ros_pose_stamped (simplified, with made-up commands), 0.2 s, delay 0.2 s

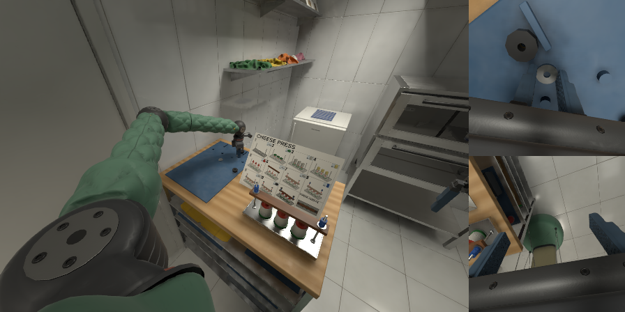R 670 -213 1200, 0 0 -100, 0 -100 0, 110. L 825 652 920, 0 0 -100, -61 -79 0, 27. Base. Head 42 34. Camera 130 62 1540, 61 55 -57, 67 -74 0
right_pose: {position: {x: 0.6697, y: -0.2133, z: 1.2002}, orientation: {x: 1.000, y: 0.000, z: -0.001, w: 0.000}}
right_gripper: {position: 0.1100}
left_pose: {position: {x: 0.8247, y: 0.6522, z: 0.9202}, orientation: {x: -0.946, y: 0.323, z: -0.002, w: 0.001}}
left_gripper: {position: 0.0270}
base: {forward: 0.0000, left: 0.0000, turn_left: 0.000}
head: {pan: 0.733, tilt: 0.597}

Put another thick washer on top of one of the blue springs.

right_pose: {position: {x: 0.6698, y: -0.2133, z: 1.2002}, orientation: {x: 1.000, y: -0.001, z: -0.001, w: 0.000}}
left_pose: {position: {x: 0.8252, y: 0.6520, z: 0.9804}, orientation: {x: -0.946, y: 0.323, z: -0.002, w: 0.001}}
left_gripper: {position: 0.0221}
